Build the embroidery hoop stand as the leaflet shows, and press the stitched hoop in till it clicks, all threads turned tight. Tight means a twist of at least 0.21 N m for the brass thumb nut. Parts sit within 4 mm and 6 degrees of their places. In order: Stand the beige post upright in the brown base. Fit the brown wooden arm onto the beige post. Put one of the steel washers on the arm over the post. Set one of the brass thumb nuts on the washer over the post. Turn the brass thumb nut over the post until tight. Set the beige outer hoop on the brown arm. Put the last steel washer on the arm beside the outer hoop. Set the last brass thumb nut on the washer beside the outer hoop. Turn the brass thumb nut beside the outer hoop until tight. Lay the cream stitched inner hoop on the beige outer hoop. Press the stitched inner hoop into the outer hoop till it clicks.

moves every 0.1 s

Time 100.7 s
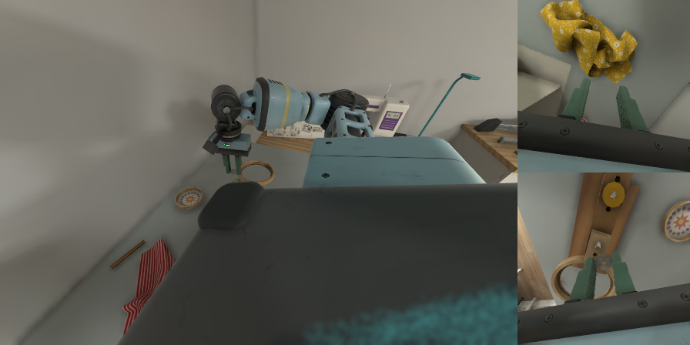C541 R481591353500600501402499519023e558544361 L406598190500600501402500518038e422528115 E430540

R503511492
R502511495
R500508498
R500505499
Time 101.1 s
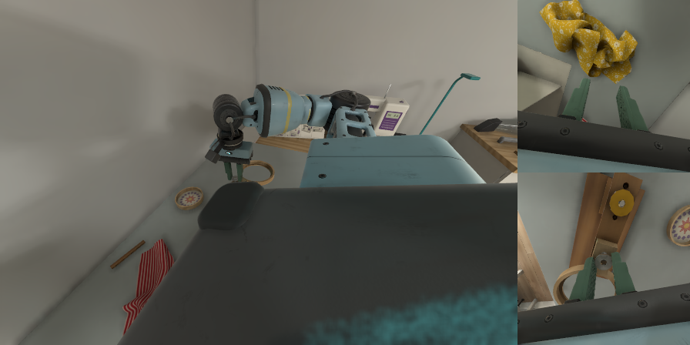C541 R482595351500600501402499519023e559544361 L406598190500600501402500518038e422528115 E430540

R500504500
R500504500
R500505500
R500507500
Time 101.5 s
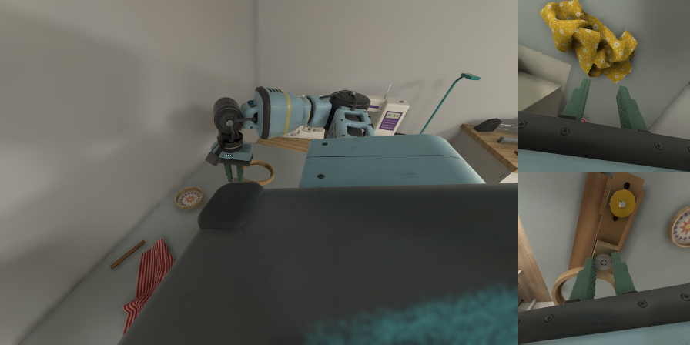C541 R482597351500600501402499519023e559544361 L406598190500600501402500518038e422528115 E430540

R500507500
R500507500
hold
hold
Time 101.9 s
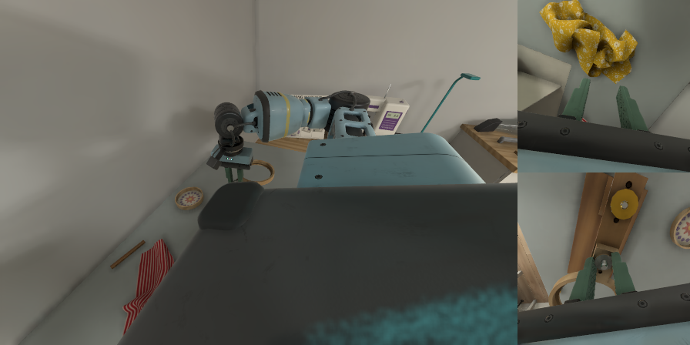C541 R482600351500600501402499519023e559544361 L406598190500600501402500518038e422528115 E430540

hold
R500500500500500500515
hold
hold
